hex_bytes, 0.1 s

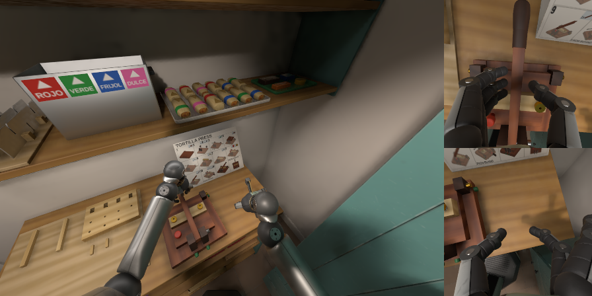R 111 638 353, -11 85 51, 95 -7 32, 39, tips 0 -30 145, 23 102 129, 0 28 147, -23 102 129. L -204 659 403, -11 98 17, 87 1 49, 35, tips 0 28 144, 23 -26 146, 0 -26 146, -23 -25 146. Base. Head 0 41. Camera 811, 0 66 75, 100 0 0

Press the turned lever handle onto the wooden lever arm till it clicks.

800800800800800800B03800800800800800800800800800800800800800800800800800800B81800800800800800800800800800800800800800800800800800
